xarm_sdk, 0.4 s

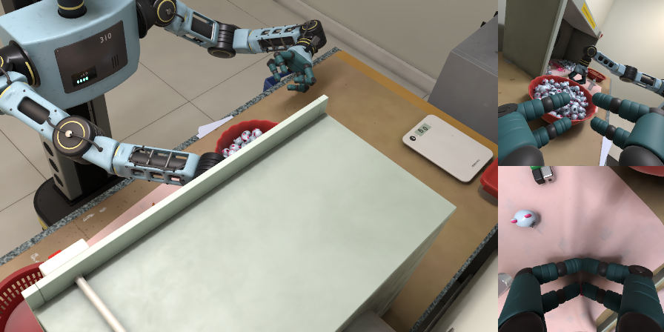R 602 -31 19, -5 7 -100, 81 58 0, 0, tips 19 -4 111, 19 7 111, -19 7 109, -19 -8 110. L 477 344 177, 35 -93 -7, -84 -35 42, 24, tips 19 20 109, 19 -20 109, -19 -20 109, -19 20 109. Camera 1097 -513 1062, -41 50 -76, 71 70 8
right.set_servo_cartesian([601.7, -31.3, 18.9, 180.0, -4.8, 125.7])
right.set_gripper_position(0)
right.move_thumb(18.6, -4.5, 110.7)
right.move_index(18.6, 7.2, 110.6)
right.move_middle(-18.6, 7.5, 109.5)
right.move_ring(-18.6, -7.8, 109.6)
left.set_servo_cartesian([477.1, 344.0, 177.2, 99.5, -65.1, 12.2])
left.set_gripper_position(182)
left.move_thumb(18.6, 20.1, 108.7)
left.move_index(18.6, -20.1, 109.1)
left.move_middle(-18.6, -20.1, 109.1)
left.move_ring(-18.6, 20.1, 109.1)

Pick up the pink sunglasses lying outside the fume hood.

right.set_servo_cartesian([602.2, -31.7, 6.6, 180.0, -4.8, 125.7])
right.move_thumb(18.6, -1.4, 108.6)
right.move_index(18.6, 2.9, 107.5)
right.move_middle(-18.6, 5.2, 108.1)
right.move_ring(-18.6, -5.1, 108.2)
left.set_servo_cartesian([477.0, 344.1, 177.2, 99.7, -65.1, 12.1])
left.set_gripper_position(183)
left.move_thumb(18.6, 20.1, 108.6)
left.move_index(18.6, -19.6, 109.4)
left.move_middle(-18.6, -19.6, 109.4)
left.move_ring(-18.6, 19.6, 109.4)
